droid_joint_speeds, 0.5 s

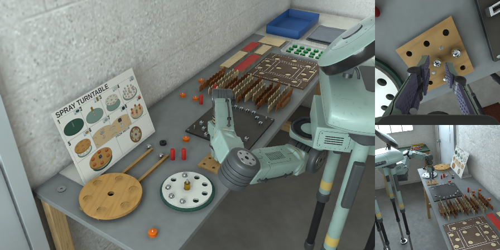R joints -58 108 72 134 -116 -90 -29, 532 -79 54, 0 0 -100, -77 -63 1, 28. Torso joints 605. Base. Camera 394 1103 992, 18 -81 -56, -98 -21 -1

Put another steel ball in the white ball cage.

[0.00, -0.04, 0.09, 0.05, 0.10, 0.05, -0.02, 0.77, 0.000, 0.000, 0.000, 0.000]
